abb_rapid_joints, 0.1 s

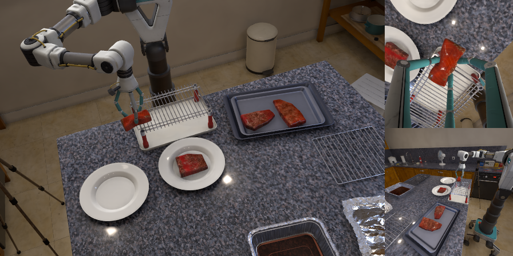R joints 87 45 -83 106 -98 93 46, 503 -134 150, 13 -2 -99, -96 -25 -12, 43, tips 0 -30 199, 22 15 198, -21 17 199. Torso joints 453. Base. Camera 1656 3 1258, -68 6 -73, 16 98 -7
MoveAbsJ [87.1,44.5,-82.7,105.8,-98.4,93.0,46.1], vmax, fine, tool0;
g_MoveTo 43.3;
Set_thumb [0.0,-30.2,199.2];
Set_index [21.5,15.4,198.5];
Set_middle [-21.3,17.2,198.9];
Set_torso [452.8];
Set_base [0.0,0.0,0.0];

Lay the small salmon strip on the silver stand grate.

MoveAbsJ [87.0,43.3,-82.9,115.3,-97.6,94.7,58.7], vmax, fine, tool0;
g_MoveTo 28.8;
Set_thumb [0.0,-16.5,196.2];
Set_index [13.2,7.4,195.6];
Set_middle [-10.9,6.5,195.7];
Set_torso [452.0];
